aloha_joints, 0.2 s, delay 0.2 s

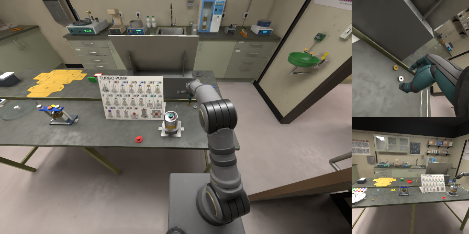R joints -16 35 -11 82 -15 28 33, 635 58 147, 3 -1 -100, 98 -22 3, 25, tips 13 13 104, 12 65 105, 5 36 63. Torso joints 571. Base. Head 0 50. Camera 17 159 689, 64 0 -77, 0 -100 0
[-0.287, 0.608, -0.194, 1.428, -0.267, 0.496, 0.580, 0.31, 0.013, 0.013, 0.104, 0.012, 0.065, 0.105, 0.005, 0.036, 0.063, 0.571, 0.000, 0.000, 0.000, 0.001, 0.872]

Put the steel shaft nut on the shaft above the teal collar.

[-0.158, 0.926, -0.186, 1.114, -0.221, 0.474, 0.566, 0.32, 0.013, 0.013, 0.104, 0.012, 0.065, 0.105, 0.005, 0.036, 0.062, 0.571, 0.000, 0.000, 0.000, 0.002, 0.872]
